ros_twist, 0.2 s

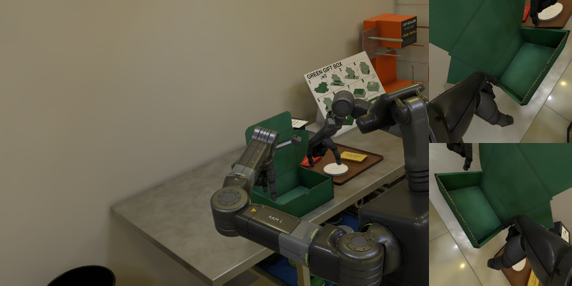R 584 -257 121, -16 -7 -98, 89 42 -18, 55, tips 15 -1 124, 15 94 125, 6 44 74, -10 41 66, -21 39 60. L 585 2 119, -16 7 -98, -90 41 17, 54, tips 15 1 125, 15 -94 126, 6 -43 74, -10 -41 66, -21 -39 60. Base. Camera -532 926 914, 77 -51 -38, -60 -79 -14

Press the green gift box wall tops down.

right_twist: {linear: {x: -0.021, y: 0.004, z: -0.048}, angular: {x: 0.00, y: 0.00, z: -0.04}}
right_gripper: {position: 0.055}
right_thumb: {thumb_x: 0.000, thumb_y: 0.000, thumb_z: 0.000}
right_index: {index_x: 0.000, index_y: 0.000, index_z: 0.000}
right_middle: {middle_x: 0.000, middle_y: 0.000, middle_z: 0.000}
right_ring: {ring_x: 0.000, ring_y: 0.000, ring_z: 0.000}
right_little: {little_x: 0.000, little_y: 0.000, little_z: 0.000}
left_twist: {linear: {x: -0.011, y: 0.006, z: -0.045}, angular: {x: 0.01, y: 0.01, z: -0.03}}
left_gripper: {position: 0.054}
left_thumb: {thumb_x: 0.000, thumb_y: 0.000, thumb_z: 0.000}
left_index: {index_x: 0.000, index_y: 0.000, index_z: 0.000}
left_middle: {middle_x: 0.000, middle_y: 0.000, middle_z: 0.000}
left_ring: {ring_x: 0.000, ring_y: 0.000, ring_z: 0.000}
left_little: {little_x: 0.000, little_y: 0.000, little_z: 0.000}
cmd_vel: {linear: {x: 0.000, y: 0.000}, angular: {z: 0.00}}
